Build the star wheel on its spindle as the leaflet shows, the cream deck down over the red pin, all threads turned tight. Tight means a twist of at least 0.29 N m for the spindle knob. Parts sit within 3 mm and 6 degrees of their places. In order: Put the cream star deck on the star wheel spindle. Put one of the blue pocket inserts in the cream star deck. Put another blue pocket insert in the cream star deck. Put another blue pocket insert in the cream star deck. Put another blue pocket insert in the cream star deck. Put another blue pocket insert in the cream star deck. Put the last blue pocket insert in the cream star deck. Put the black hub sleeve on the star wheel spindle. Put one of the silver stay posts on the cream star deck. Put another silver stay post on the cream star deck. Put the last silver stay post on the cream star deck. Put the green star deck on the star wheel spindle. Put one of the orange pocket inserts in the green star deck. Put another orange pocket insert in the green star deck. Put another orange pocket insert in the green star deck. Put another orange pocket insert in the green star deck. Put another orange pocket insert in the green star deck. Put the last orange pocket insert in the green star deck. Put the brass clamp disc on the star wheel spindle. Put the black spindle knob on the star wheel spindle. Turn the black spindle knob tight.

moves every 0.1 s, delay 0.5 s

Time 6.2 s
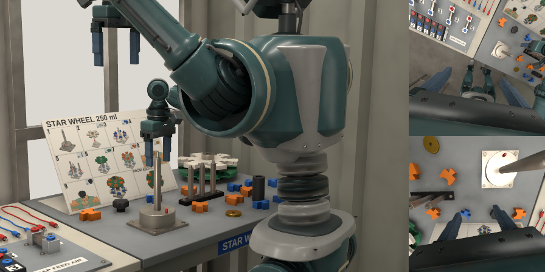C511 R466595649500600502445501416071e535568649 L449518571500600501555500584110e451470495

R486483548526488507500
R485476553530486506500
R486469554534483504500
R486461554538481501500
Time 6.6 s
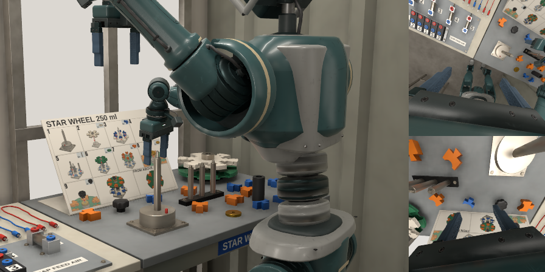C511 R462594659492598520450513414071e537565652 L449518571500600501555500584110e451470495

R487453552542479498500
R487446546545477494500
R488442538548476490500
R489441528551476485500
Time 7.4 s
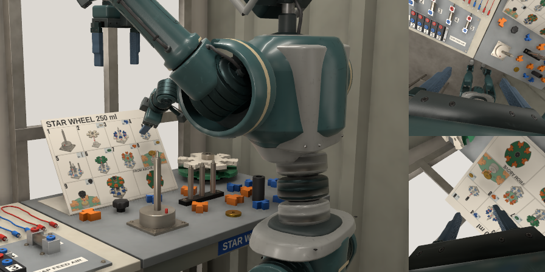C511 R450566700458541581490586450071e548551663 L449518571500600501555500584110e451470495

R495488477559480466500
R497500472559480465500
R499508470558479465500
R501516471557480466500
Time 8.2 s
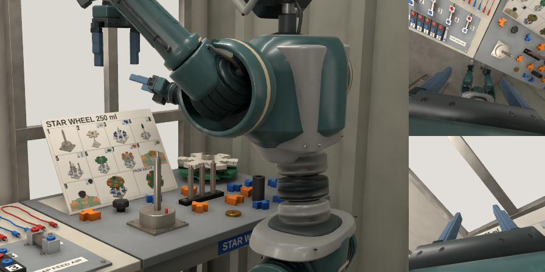C511 R445540696410484540536522591071e569537669 L449518571500600501555500584110e451470495

R529533516546488467500
R535530526544491467500
R540527534541493467500
R544521540537494467500
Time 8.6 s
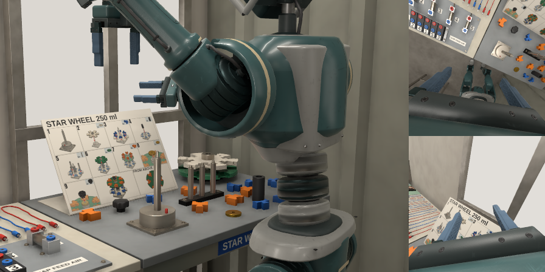C511 R447549688401512511502440580071e575530670 L449518571500600501555500584110e451470495

R548515543534496468500
R549509543530498469500
R549503541527499470500
R547498539523501473500
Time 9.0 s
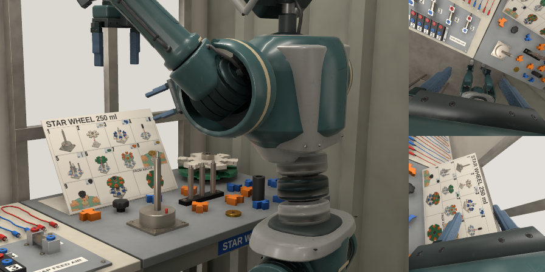C511 R460562696414548516456414525071e580525670 L449518571500600501555500584110e451470495

R545494535520502475500
R542492531517503477500
R538490525515503480500
R533490520512503483500
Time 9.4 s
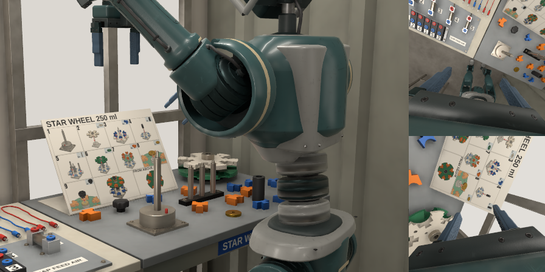C511 R480567713440569541421440486071e584523669 L449518571500600501555500584110e451470495

R527490516509503487500
R520492513507503490500
R514495509505502493500
R508497504503501496500
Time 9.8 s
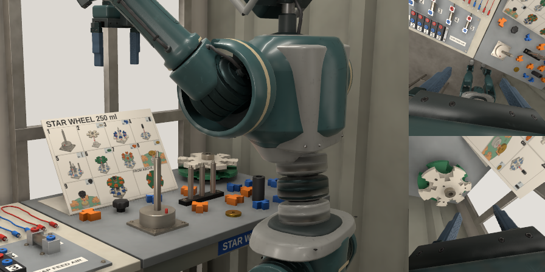C511 R499565727467571562406477476071e587522668 L449518571500600501555500584110e451470495

hold
R501499500500500499500
hold
hold
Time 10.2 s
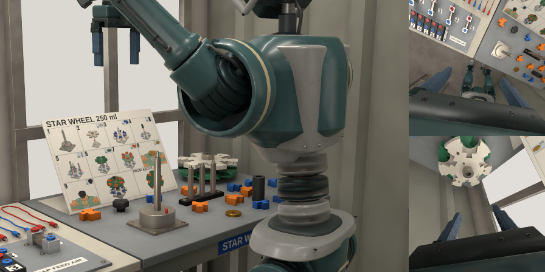C511 R509561734482567572403497478071e589522668 L449518571500600501555500584110e451470495

R497507504
R495516509
R492530516
R490542523
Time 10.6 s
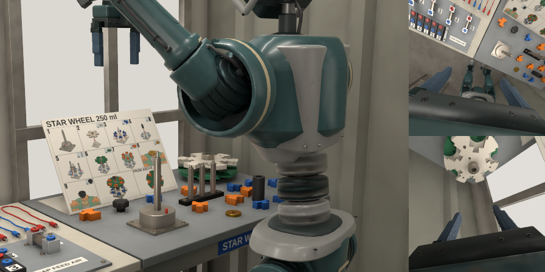C511 R511561734484567573402500478071e589522668 L449518571500600501555500584110e451470495

R488552528
R488556529
R489552525e465516503
R492545519500500501500e469514501
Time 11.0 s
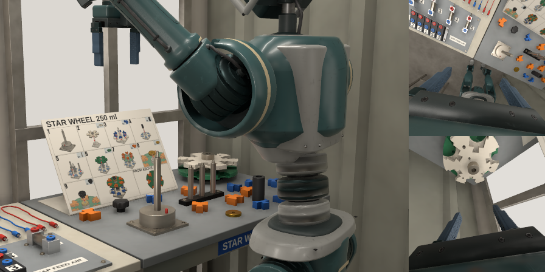C511 R509565737484567573402500478071e586523668 L449518571500600501555500584110e451470495

R495532511e478511500
R498520505e489509499
R499509502
hold
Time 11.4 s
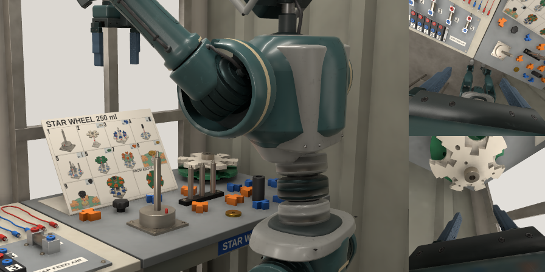C511 R505586748484567573402501478071e572529670 L449518571500600501555500584110e451470495

hold
hold
R500504500
R501509500
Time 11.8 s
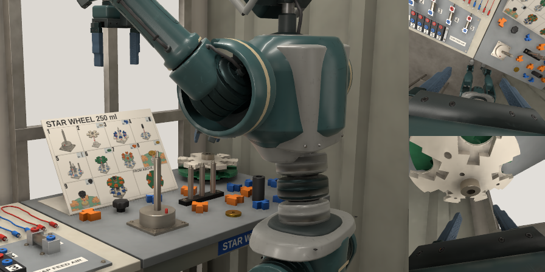C511 R503598753484567573402500478071e566533670 L449518571500600501555500584110e451470495

R502517499
R503522499
R502524499
R501521500
R500516500
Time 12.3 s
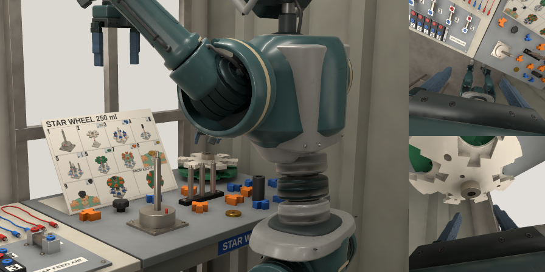C511 R503599753484567573402500478071e565533670 L449518571500600501555500584110e451470495

R500510500
R500505500
hold
hold
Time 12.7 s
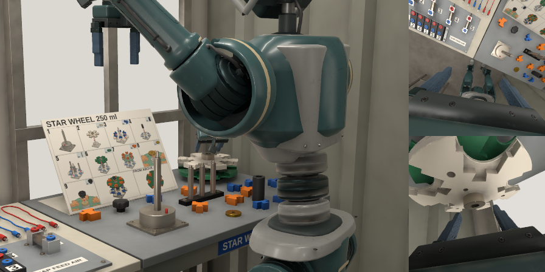C511 R504608752484567573402500478071e563538669 L449518571500600501555500584110e451470495

R500500500500500500464
hold
hold
hold
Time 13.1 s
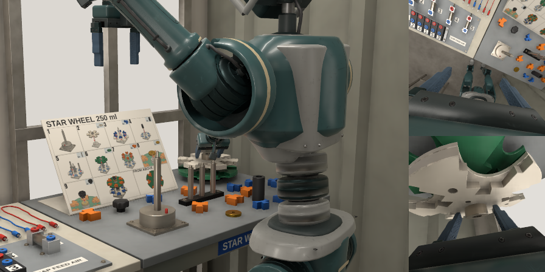C511 R504612753484567573402500478071e562539669 L449518571500600501555500584110e451470495

hold
hold
hold
hold
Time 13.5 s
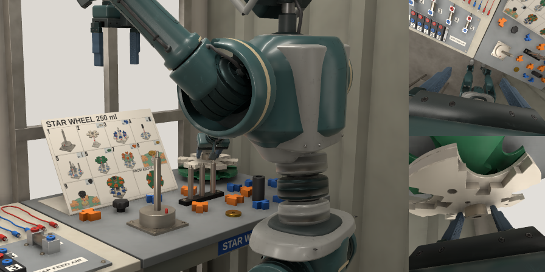C511 R504612753484567573402500478051e562539669 L449518571500600501555500584110e451470495

R500496500
R500491500
R500482501
R500474500
R500466499
R499462498
R499460495
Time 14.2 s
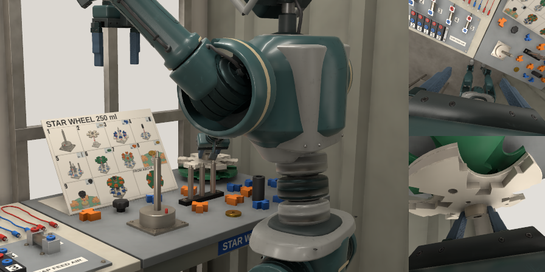C511 R504612752484567572402500478047e562539669 L449518571500600501555500584110e451470495

R497463489500499500500
R494465480500498500500
R492467472501497500500
R490470464501497500500
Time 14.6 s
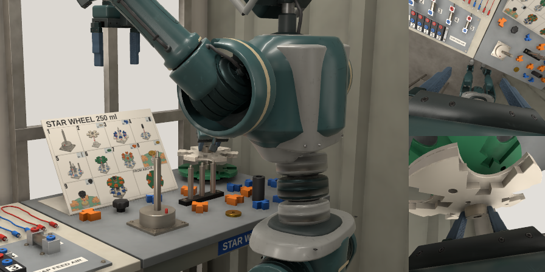C511 R504601752484567572402500478047e567533670 L449518571500600501555500584110e451470495

R488472459501497500500
R487475456500496501500
R487477455500496501500
R487481453500496500500
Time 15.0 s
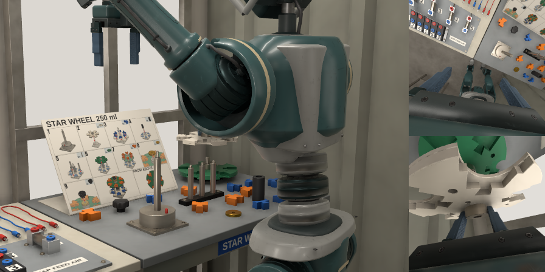C511 R502587746483568572403500477047e574527670 L449518571500600500555500584110e451470495

R486485452501496500500e502493499
R486488451501496500500
R486490450500495500500
R485491450500495500500
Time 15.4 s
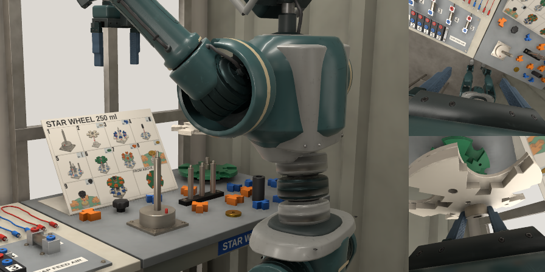C511 R498576729479567571404500472047e580524670 L449518571500600500555500584110e451470495

R485491450500495501500
R485492449500496501500
R486493449500496500500
R485494448500495500500e475494501
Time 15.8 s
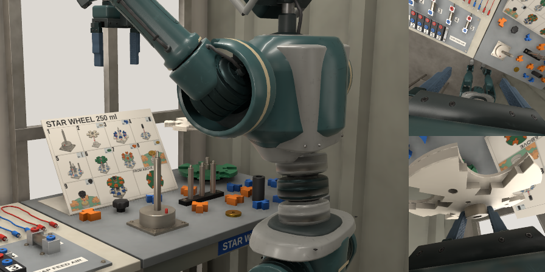C511 R492571710475567570406500466047e579522670 L449518571500600500555500584110e451470495

R485494449500495500500e471494500
R486494449500496501500e469493499
R486495450500496501500
R486495450501495500500
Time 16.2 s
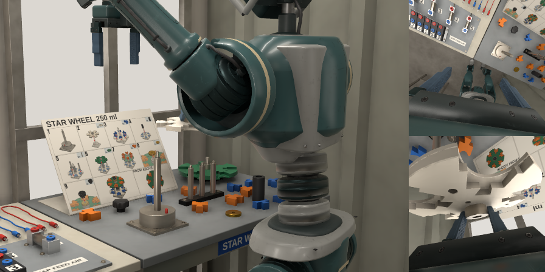C511 R487568692471567568408500461047e576522670 L449518571500600500555500584110e451470495

R486495450500495500500
R486496449500496500500
R487498450500496500500
R486499449500495500500e455493484
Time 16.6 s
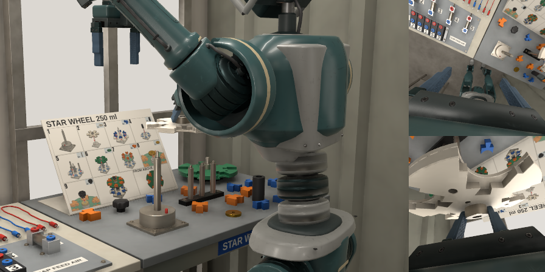C511 R481565668467567566411500455047e561519670 L449519571500600500555500584110e451470495

R487500450500495500500e455480478
R488502454500496501500e457472473
R489505459500496500500e462476472
R492507468500497500500e470486476
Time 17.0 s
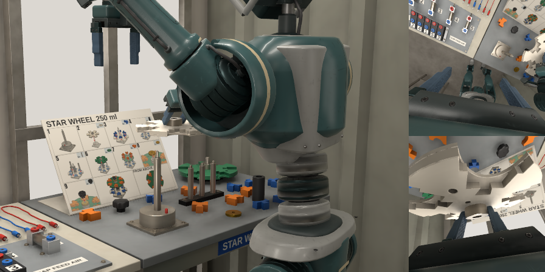C511 R475564647463567564414500450047e543518666 L449518571500600501555500584110e451470495

R494507477e478491481
R497507487500499500500e487494488
R498505494e493494492
hold
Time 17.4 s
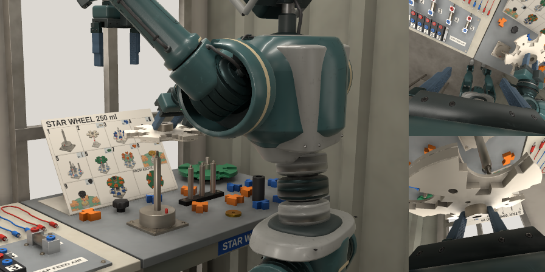C511 R470565627459567562417500444047e525509656 L449518571500600500555500584110e451470495

hold
R501498500
hold
R501498500501500501500
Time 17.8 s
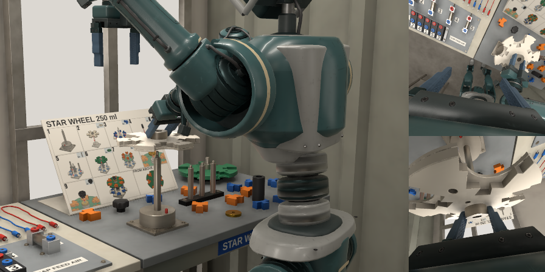C511 R467569619458567560418500442047e519506650 L449518571500600501555500584110e451470495

hold
R500500499
R499502499
R498504500
R498504500
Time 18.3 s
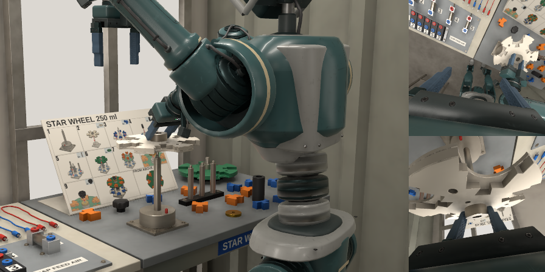C511 R467569619457567560418500442047e519506650 L449518571500600501555500584110e451470495

R498504500
R499504500
R500505500
R501505499
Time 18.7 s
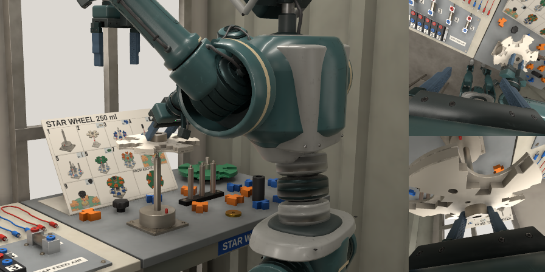C511 R467570619457567561418500442047e518507649 L449518571500600501555500584110e451470495

R501504499
R500504500
R500505500
R500505499
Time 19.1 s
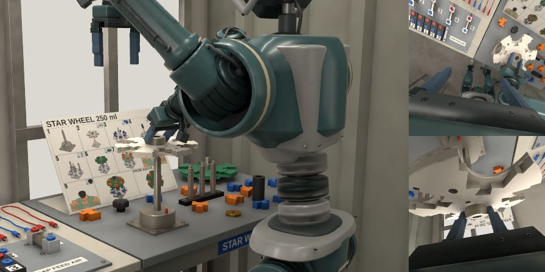C511 R466572619457567561418500442047e518508649 L449518571500600501555500584110e451470495

R501504499
R501504500
R501505500
R500505500
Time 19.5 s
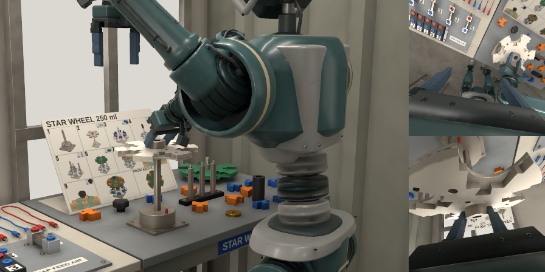C511 R466575619457567561418500442047e517510649 L449518571500600501555500584110e451470495

R500504499
R500503499
R500502499
hold
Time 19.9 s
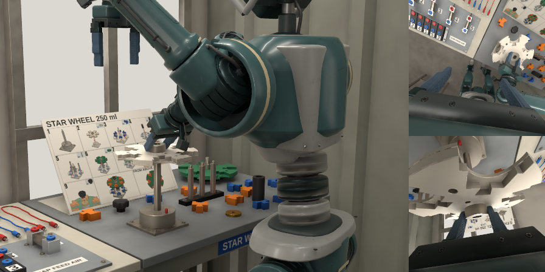C511 R466577619457567561418500442047e516511649 L449518571500600501555500584110e451470495

hold
R500504500
R500512500
R500523499
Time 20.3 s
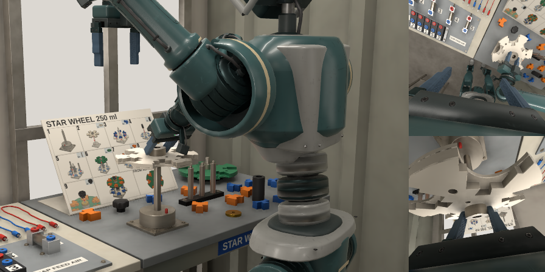C511 R466580619457567561418500442047e516512649 L449518571500600501555500584110e451470495

R500531499
R500537499
R499540499
R499539499
